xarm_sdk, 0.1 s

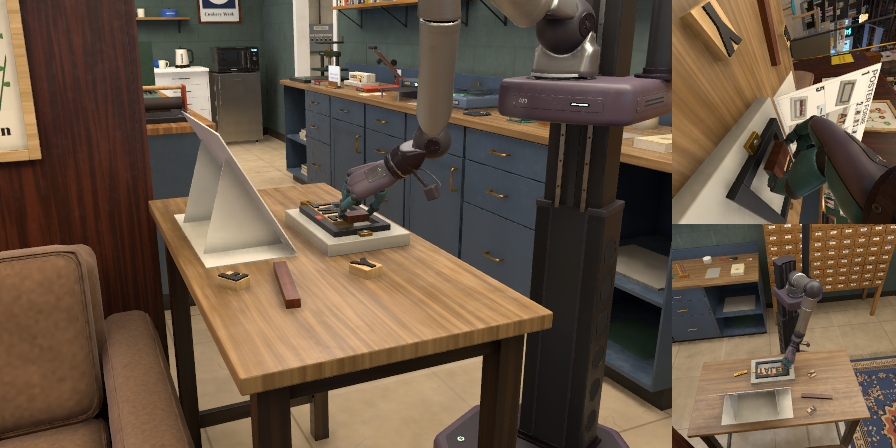R 377 -292 69, -26 -58 -77, 91 -41 0, 31, tips 15 14 125, 14 78 126, 6 43 72, -10 41 65, -22 39 59. Base. Camera 1379 609 450, -69 -66 -29, -69 72 -1
arm.set_servo_cartesian([376.7, -292.0, 69.2, 179.9, 39.5, 65.8])
arm.set_gripper_position(275)
arm.move_thumb(14.9, 14.4, 124.7)
arm.move_index(14.4, 77.7, 125.8)
arm.move_middle(6.2, 43.3, 72.4)
arm.move_ring(-9.7, 40.6, 64.8)
arm.move_little(-21.6, 38.8, 58.7)
base.move(0.0, 0.0, 0.0)

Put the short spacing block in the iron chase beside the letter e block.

arm.set_servo_cartesian([374.8, -295.5, 63.8, 180.4, 39.0, 66.1])
arm.set_gripper_position(246)
arm.move_thumb(15.0, 17.0, 124.5)
arm.move_index(14.5, 75.6, 125.7)
arm.move_middle(6.2, 43.4, 72.6)
arm.move_ring(-9.8, 40.7, 64.5)
arm.move_little(-21.4, 38.7, 58.8)
